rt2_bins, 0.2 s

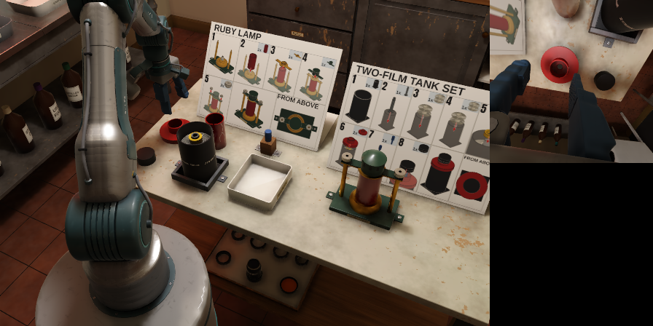R 535 281 121, -2 -1 -100, -100 5 1, 66. Base. Camera -276 -473 945, 61 37 -70, 49 -87 -5

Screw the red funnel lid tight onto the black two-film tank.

0 130 132 106 127 128 129 69 128 128 128
